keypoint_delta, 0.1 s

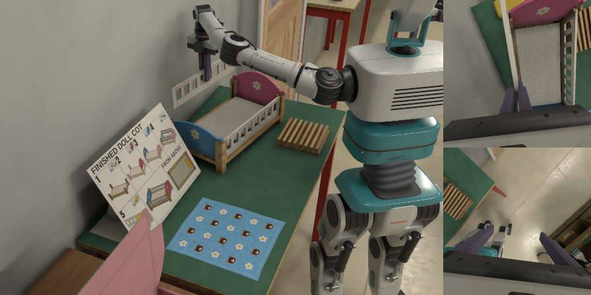R 766 737 1668, 0 100 0, 98 0 18, 128. L -66 868 1700, 1 100 0, 81 -1 -58, 8. Base. Camera 1103, 0 58 82, 100 0 0

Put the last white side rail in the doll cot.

R500500500 L500517502490500504502499495 B500500500
